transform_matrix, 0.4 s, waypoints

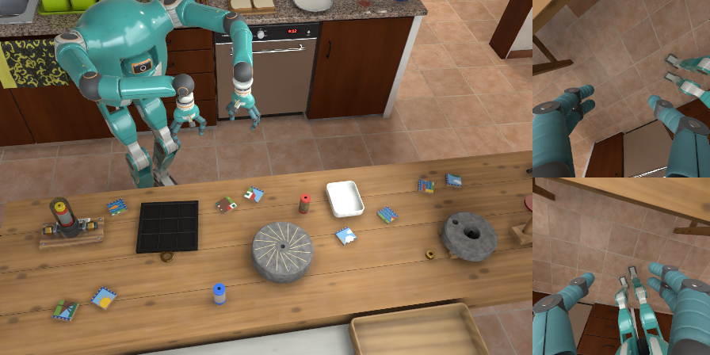R 582 -61 126, 0 0 -100, -25 -97 0, 75, tips 0 -47 146, 12 45 147, -12 45 147. L 631 154 111, 0 1 -100, -91 -41 -1, 75, tips 0 47 146, 12 -45 147, -12 -45 147. Base. Camera 1653 -675 1338, -47 44 -76, 65 76 4
right matrix: 0.967 -0.255 0.000 0.582 -0.255 -0.967 -0.004 -0.061 0.001 0.004 -1.000 0.126; gripper: 0.075; thumb: 0.000 -0.047 0.146; index: 0.012 0.045 0.147; middle: -0.012 0.045 0.147
left matrix: 0.408 -0.913 -0.001 0.631 -0.913 -0.408 0.014 0.154 -0.013 -0.005 -1.000 0.111; gripper: 0.075; thumb: 0.000 0.047 0.146; index: 0.012 -0.045 0.147; middle: -0.012 -0.045 0.147
base: 0.000 0.000 0.000

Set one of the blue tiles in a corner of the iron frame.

right matrix: 0.967 -0.255 -0.001 0.582 -0.255 -0.967 -0.004 -0.061 0.000 0.004 -1.000 0.126; index: 0.012 0.046 0.147; middle: -0.012 0.046 0.147
left matrix: 0.408 -0.913 -0.002 0.631 -0.913 -0.408 0.014 0.154 -0.014 -0.004 -1.000 0.111; gripper: 0.076; thumb: 0.000 0.046 0.146; index: 0.012 -0.046 0.147; middle: -0.012 -0.046 0.147
base: 0.093 0.030 0.023
